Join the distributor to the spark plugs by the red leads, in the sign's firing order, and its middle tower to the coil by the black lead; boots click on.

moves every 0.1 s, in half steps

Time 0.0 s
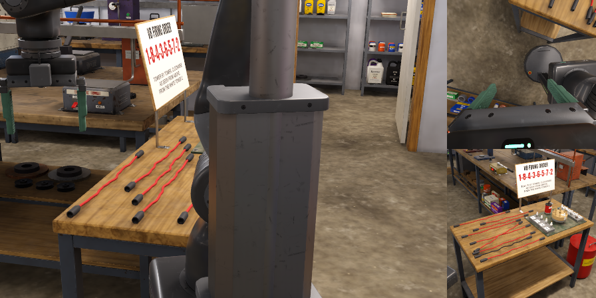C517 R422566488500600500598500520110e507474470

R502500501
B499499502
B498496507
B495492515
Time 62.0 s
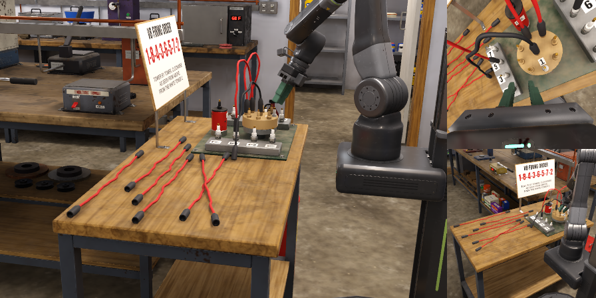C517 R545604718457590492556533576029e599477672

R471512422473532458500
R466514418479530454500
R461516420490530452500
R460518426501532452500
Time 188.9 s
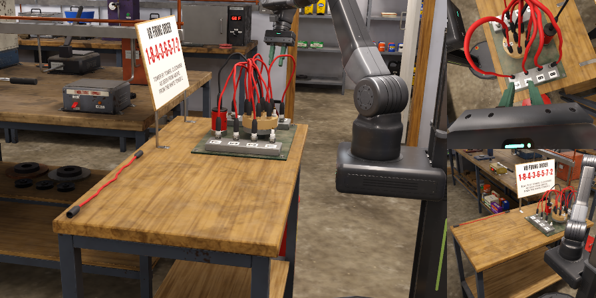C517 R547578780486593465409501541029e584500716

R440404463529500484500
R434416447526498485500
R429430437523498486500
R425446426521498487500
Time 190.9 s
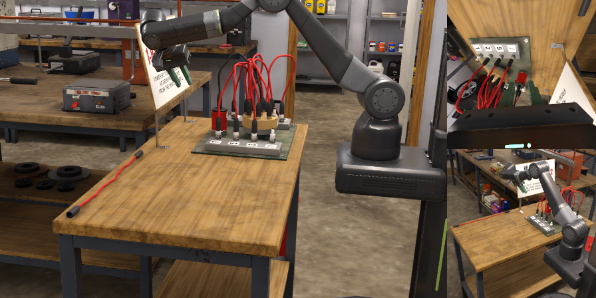C517 R466586695536583543407528524029e534511656

R411570455523492508500
R411574459523494512500
R414578463522494514500
R417584464519492517500
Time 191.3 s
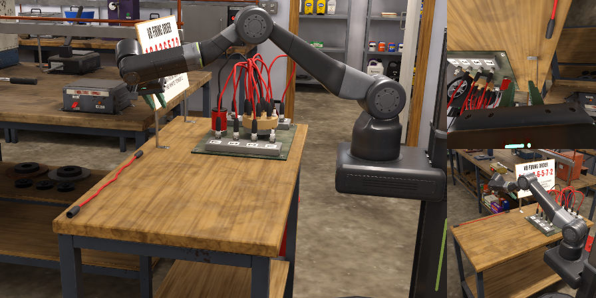C517 R446603686527576558404516523029e520532647

R422588468518492519500
R431592474518494519500
R443596480516494518500
R467582495510496511500
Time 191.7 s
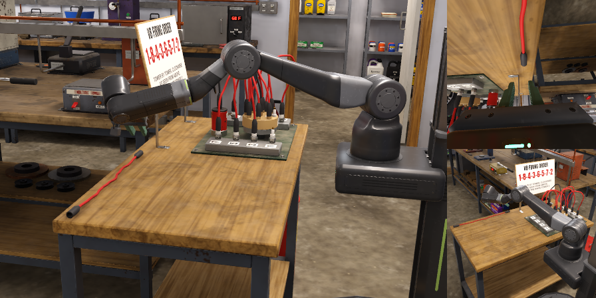C517 R432623680515571569402502520029e512555640

R488558508504498506500
R498530510
hold
hold
hold
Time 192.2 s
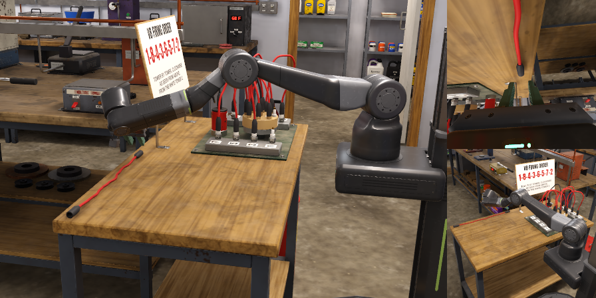C517 R431629681514571569402500520029e511561640

hold
hold
R505498504
hold
R503498503
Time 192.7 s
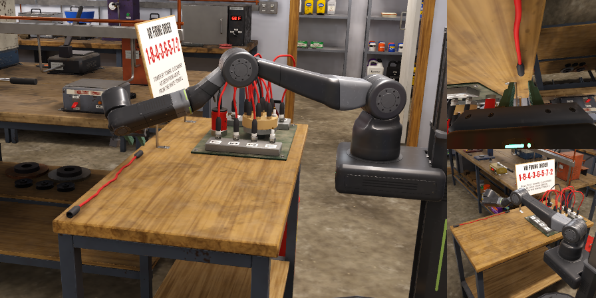C517 R432629681514571569402500520029e511560640

hold
hold
R504518511502502501500
R505540518
R506550516
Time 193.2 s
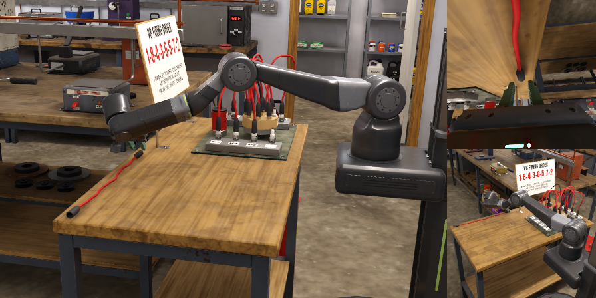C517 R432635684515570570402500521029e510563641

R504540506500502500500
R504522502
R502506501
hold
hold
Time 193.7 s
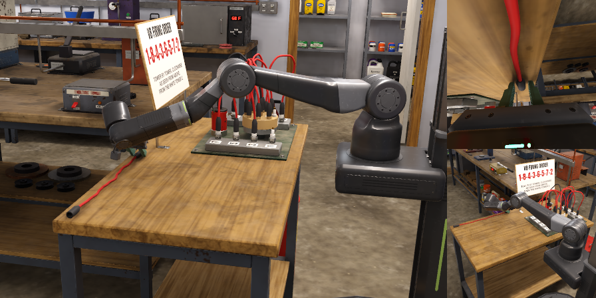C517 R432640684515570570402500521029e509568641

R504498502500500500472
hold
hold
hold
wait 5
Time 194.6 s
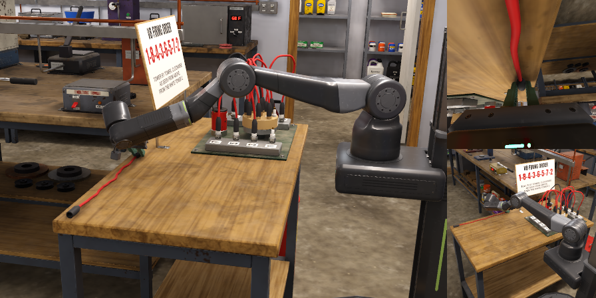C517 R432640684515570570402500521017e509568641

hold
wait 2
R504474500
R512450498496502500500
R528442495489508500500
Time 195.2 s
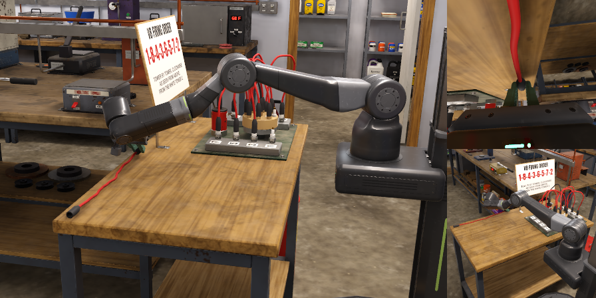C517 R432636684515570570402500522017e510562641

R550450495483512499500
R578454492476518500500
R601456487471526501500
R616460483469528502500
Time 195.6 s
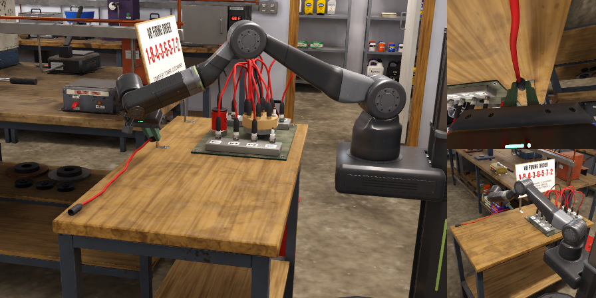C517 R448625682523581554406504534017e517538644

R620464480469528502500
R621464478470526504500
R619464477471524507500
R618462475471522511500
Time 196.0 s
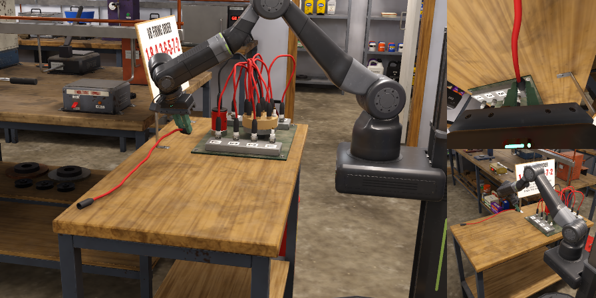C517 R474617677528591530414510550017e534512649

R615462476473522517500
R612462477473520521500
R612462479474520526500
R610462487475520533500
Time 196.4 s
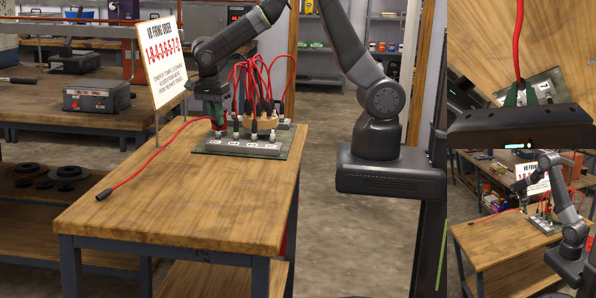C517 R496610673518598510420509559017e558491653

R609464495477520538500
R608466508480522541500
R606468522484524543500
R603472540486528542500
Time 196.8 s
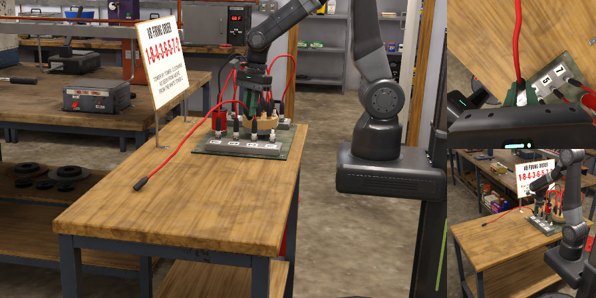C517 R523602674484598492432495573017e592477656

R597478557491532540500
R586486572495536533500
R575494583495540526500
R558502593491542520500
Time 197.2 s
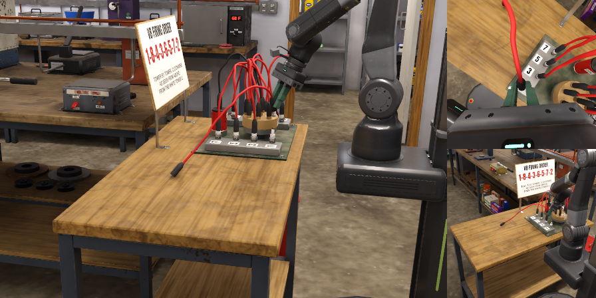C517 R540599687459591493453485587017e614474655

R544506600485542515500
R527508608480538515500
R516508614481536518500
R509506620483532523500
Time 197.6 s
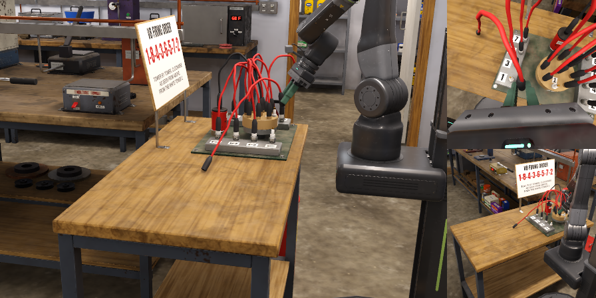C517 R549600709445584498483492598017e607475665

R506504616487528525500
R500506596492522523500
R490512568497514516500
R481518538500508511500
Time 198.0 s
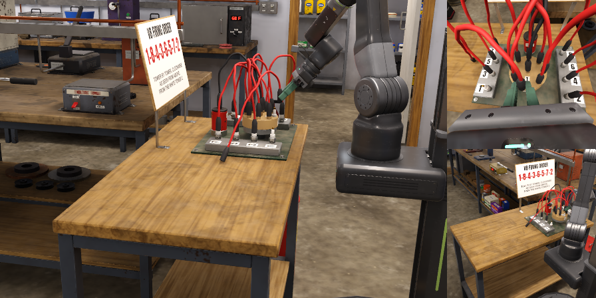C517 R549602733431573503504500600017e602479684

R478520516
R485512504
hold
hold
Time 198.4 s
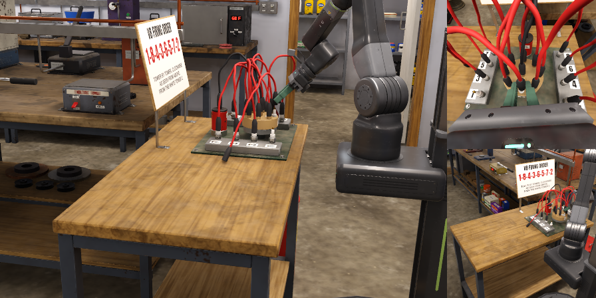C517 R546605736430571504505500600017e600481689

hold
R499500497
hold
hold
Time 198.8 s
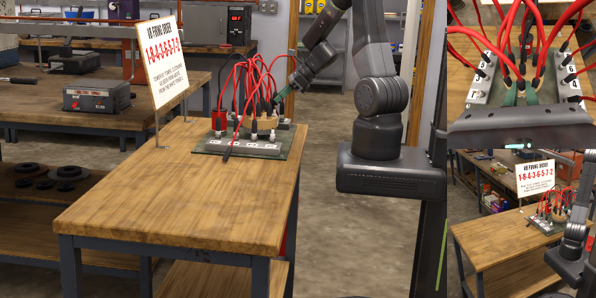C517 R546605736430571504505500600017e600481689

R498500495
R496500494
hold
hold
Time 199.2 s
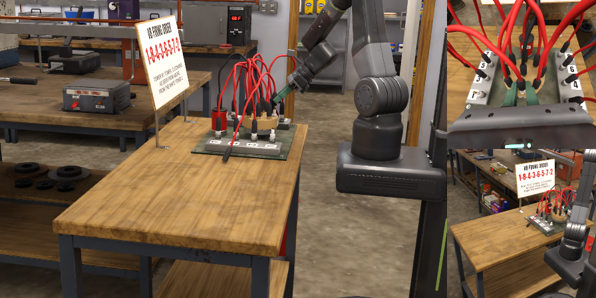C517 R545605735430571504505500600017e600481689

hold
R501512498499500497500
R503526497
R501532498
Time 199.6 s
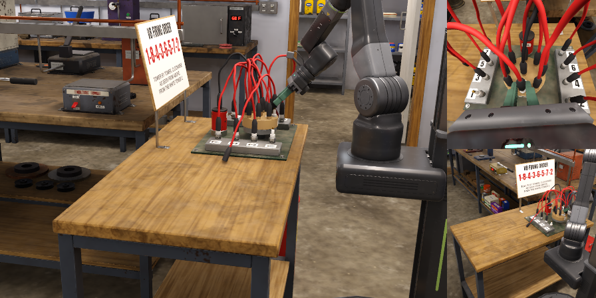C517 R545608735431572504505500600017e598482691

R501530498
R501530498
R501528498
R501524498
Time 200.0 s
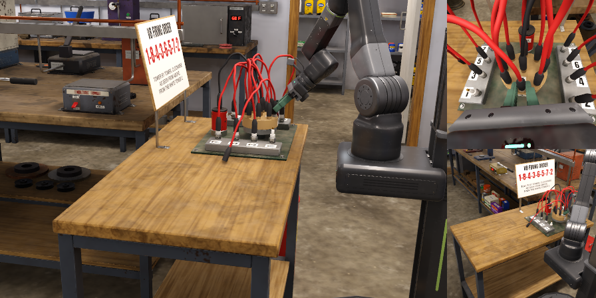C517 R545613735430571504505500600017e597485697

R501516498500500496500
hold
hold
R501506498
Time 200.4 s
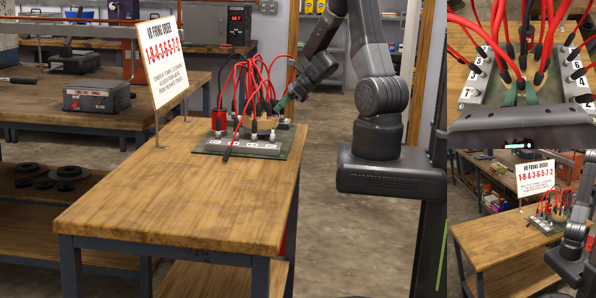C517 R545613735429570504505500600017e597485698

R501498498
R501496498
hold
hold
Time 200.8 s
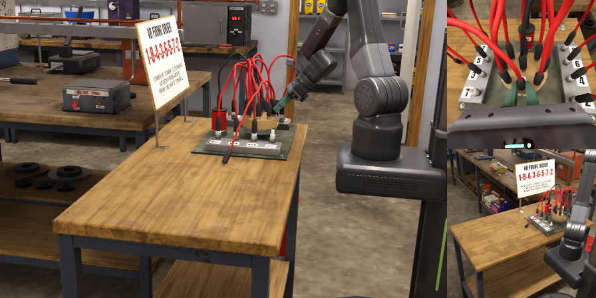C517 R545613735431572504505500600017e597485696

R501496498500500500512
hold
hold
hold
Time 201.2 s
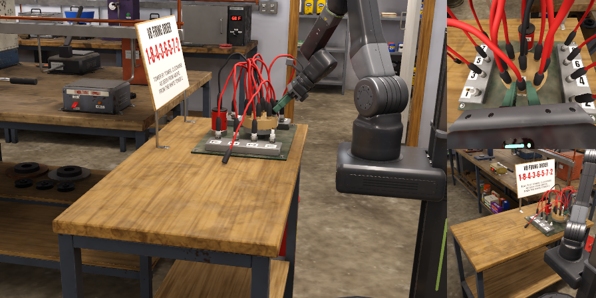C517 R545613735431572504505500600028e596484696

hold
hold
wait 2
R517484492499500497500
R533474484493502495500
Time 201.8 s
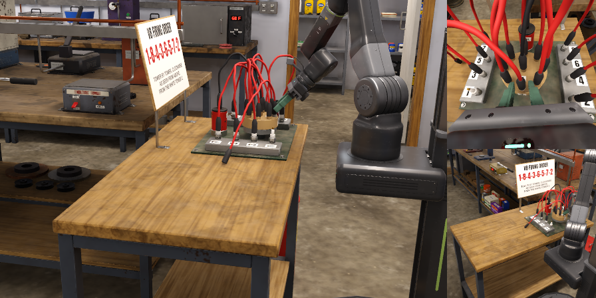C517 R547612735432573503505501600029e598483694

R540484467484508487500
R539506451475516476500
R532524437470522468500
R528534431469528460500
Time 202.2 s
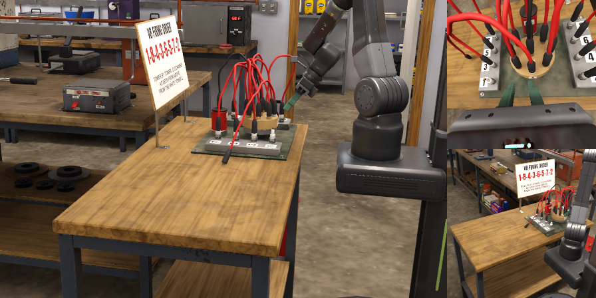C517 R555612725444583497518516597029e599480685

R522534435474532460500
R512528442479534463500
R500518445486534468500
R489510445489534471500
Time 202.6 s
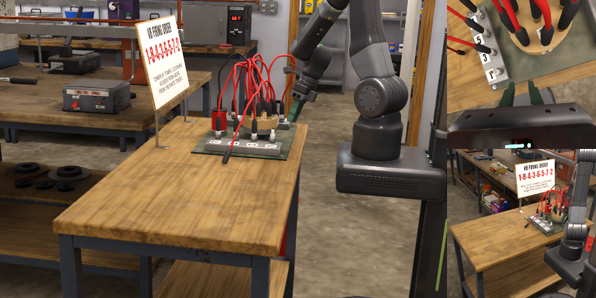C517 R558618712467594493546522586029e593479678

R478504440490534474500
R469500436491534476500
R462496431492536477500
R459492430494538478500
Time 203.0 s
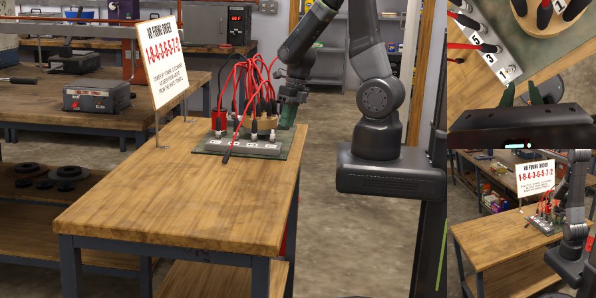C517 R553619700482598493567517572029e588479669

R456490431498540480500
R455490433502542481500
R453490438506546485500
R450492445511548490500
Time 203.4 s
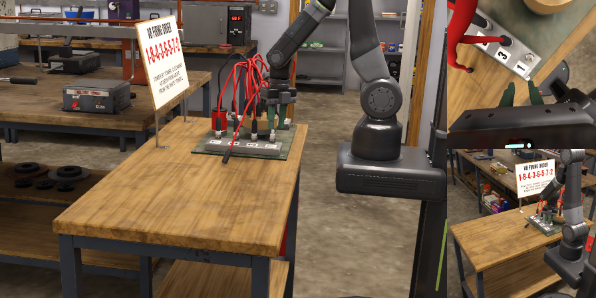C517 R541616684498600498589503545029e584479660

R444494454516550494500
R437496460520554500500
R429498463521554507500
R425502463520554513500
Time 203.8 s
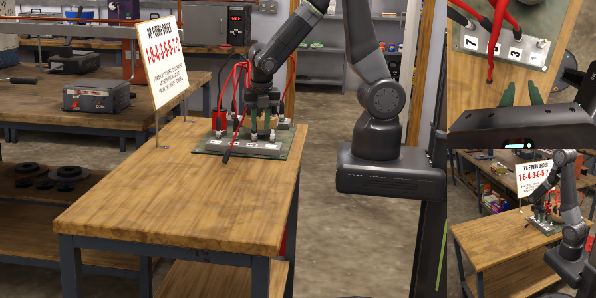C517 R527615675501599513600498507029e577481653

R420506463520554520500
R418512462517552525500
R426522466513544525500
R440530472509536524500
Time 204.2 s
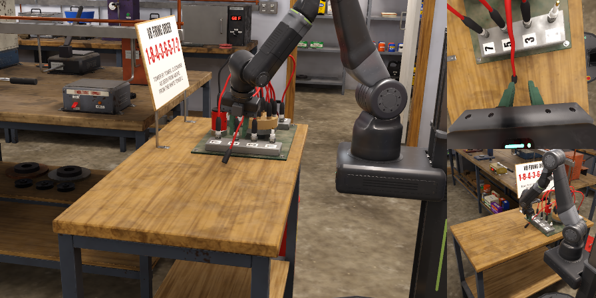C517 R510618666493596528595515471029e565487645

R462538488504522515500
R481540503501510507500
R493526506500504504500
hold
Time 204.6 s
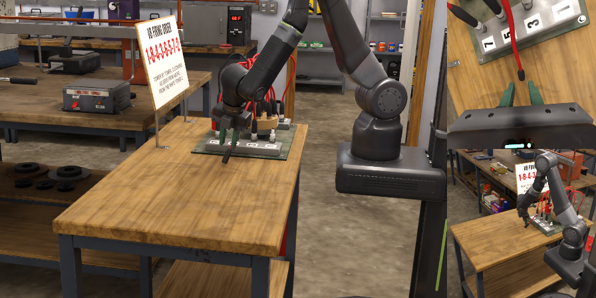C517 R504626665490594531589523461029e557492642

hold
hold
hold
hold
R505498504
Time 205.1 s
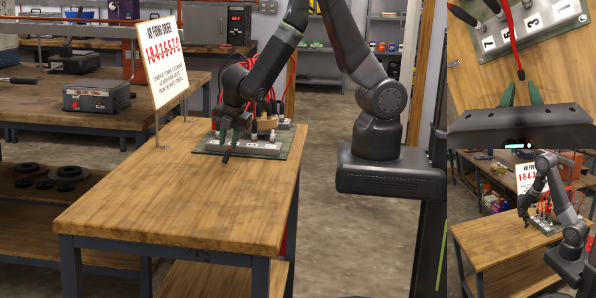C517 R504626665489594531589523461029e557492642

R507498505
R505498504
hold
hold
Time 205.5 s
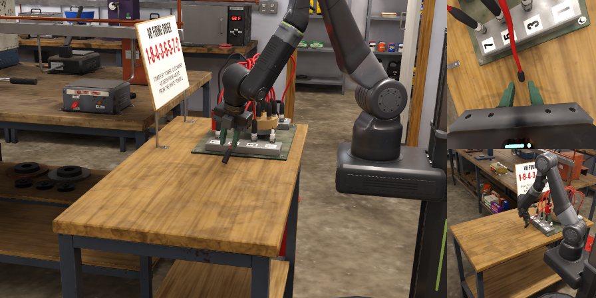C517 R504626666489594531589523461029e557492643

R502502501
R499522508497500501500
R497542516497498501500
R497552518497496501500
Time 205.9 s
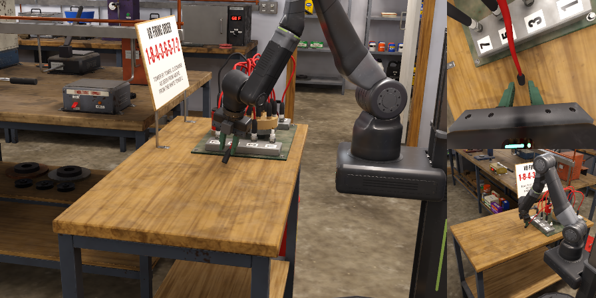C517 R504632668489595530590523462029e553495644

R495546515
R499526508
R501508503499500502500
hold
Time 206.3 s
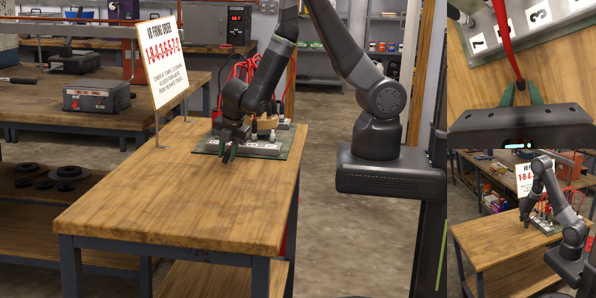C517 R503638669488595529590523462029e547499645

R502498501
R502498501500500500472
hold
hold
hold
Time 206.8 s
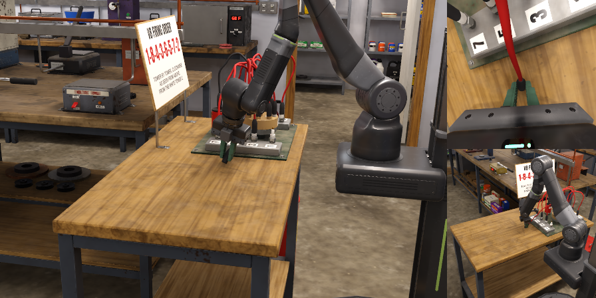C517 R503637670488595529590523462017e547499645

hold
hold
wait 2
R504470502500498500500
R508440506503496497500
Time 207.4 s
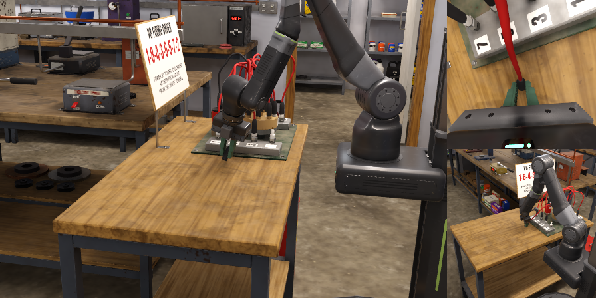C517 R503633670488595529590523463017e549497646

R530432517509492489500
R550440530518486479500
R576450550527480468500
R599454569535476460500
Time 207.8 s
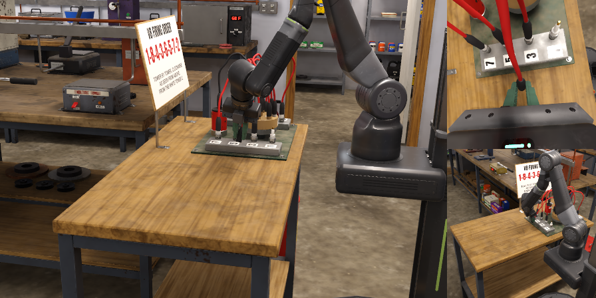C517 R516621678500590543597510478017e560490646

R606450577538482467500
R605448574539490475500
R592456568535496485500
R574472560532500492500
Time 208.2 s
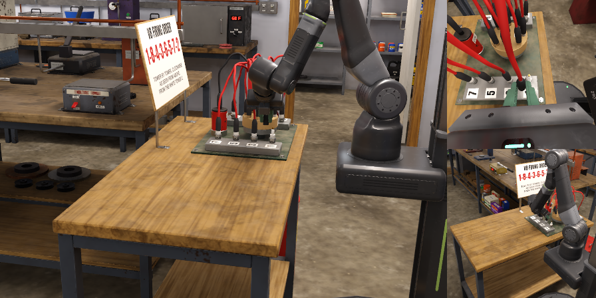C517 R537611694510575565599499486017e568485649

R548498545521500496500
R526520531510500498500
R511518516
R502506505
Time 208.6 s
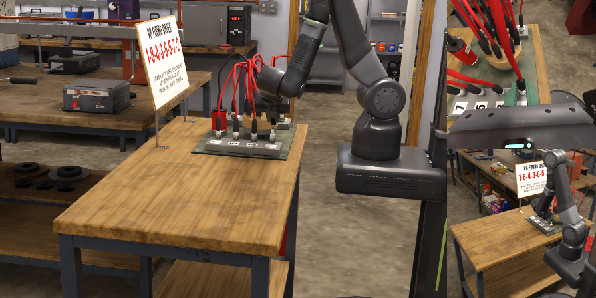C517 R542613700512570570599498485017e564487652

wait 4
R500500500
hold
hold
hold
R502512501
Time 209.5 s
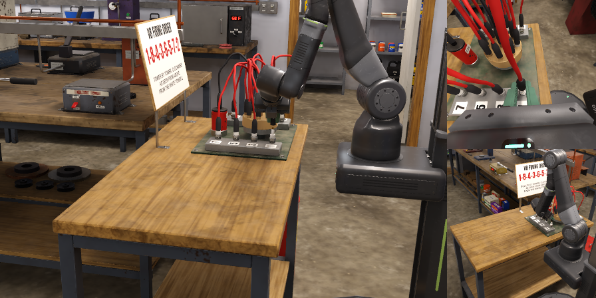C517 R542614699511570570599498485017e564487652

R502526501502500501500
R502532501
R503532499
R503530499
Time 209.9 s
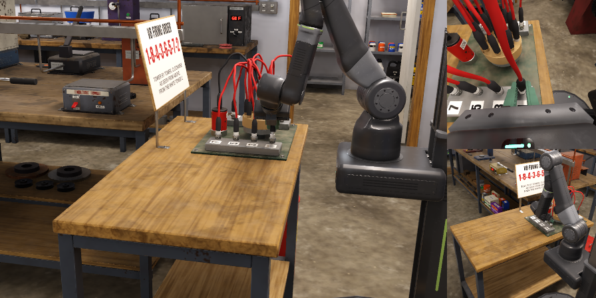C517 R542620699511569571599499485017e557492652

R502530501
R502524501
hold
hold
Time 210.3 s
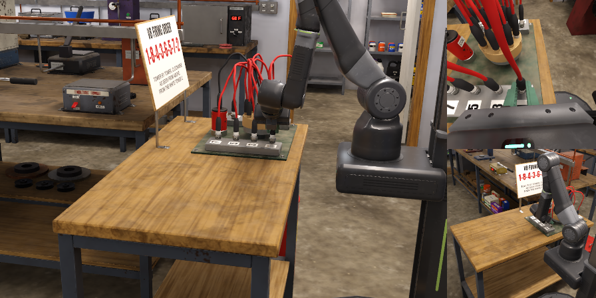C517 R542622699511568572599499486017e553494652

R502504501
R502496501
R502494501
hold
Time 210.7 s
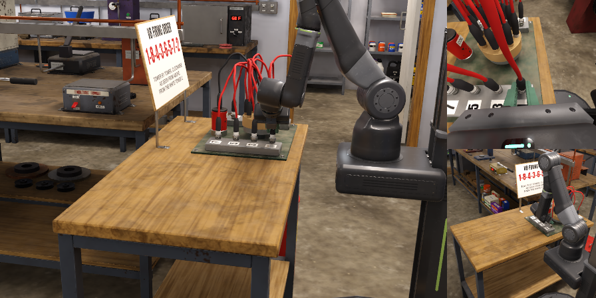C517 R542622699511570571599499485017e554493653

hold
R503494499502500501512
hold
hold
hold
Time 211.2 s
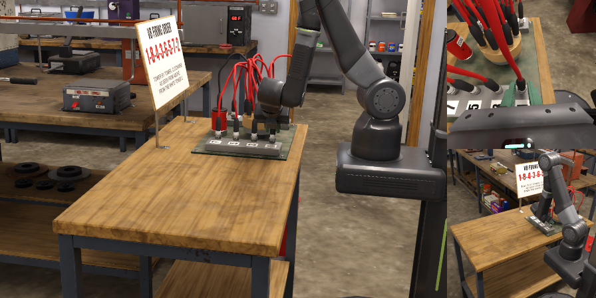C517 R542622700511570571599499485024e555493653

hold
hold
hold
hold
R498484484500500500526
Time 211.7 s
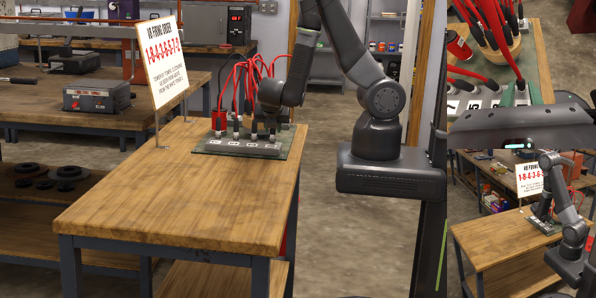C517 R542622699511569571599499485029e555493653

R495466467
R495450452
R493440445
R491428441
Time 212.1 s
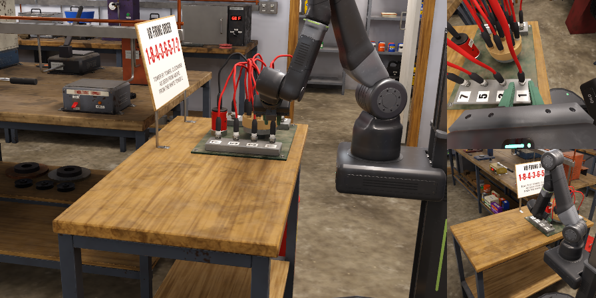C517 R540612690511569571599499486029e566486645

R491420441
R492418442
R493422445
R494436458
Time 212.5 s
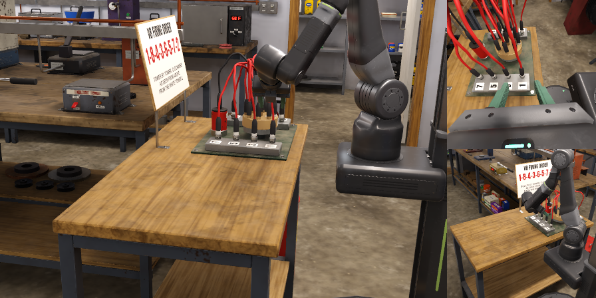C517 R538594677511570571599499486055e584479642

R495454472
R497478486
hold
R499500502
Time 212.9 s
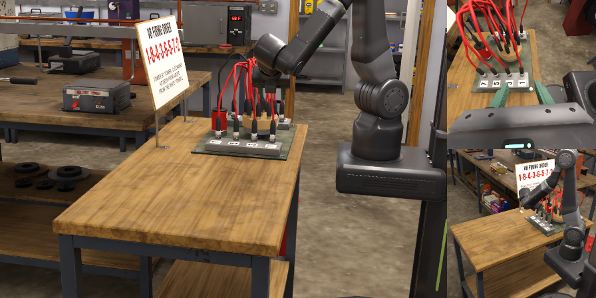C517 R538588673511570571599499486055e589478642

hold
hold
hold
hold
